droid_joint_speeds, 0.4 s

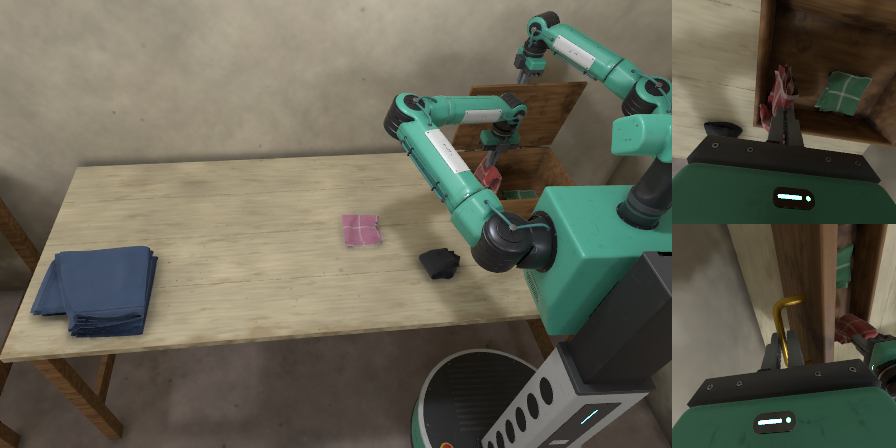R joints 107 1 -101 35 -71 98 -58, 772 -42 369, 0 0 -100, -100 -5 0, 10. L joints 104 27 -105 101 -80 79 -105, 569 75 216, 0 0 -100, 7 -100 0, 3. Torso joints 629. Base. Camera -552 677 1169, 67 -6 -74, -6 -100 3

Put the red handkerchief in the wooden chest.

[0.00, 0.00, 0.00, 0.00, 0.00, 0.00, 0.00, 0.94, -0.10, 0.04, -0.10, 0.03, -0.12, -0.12, 0.00, 0.95, -0.002, 0.000, 0.000, 0.000]
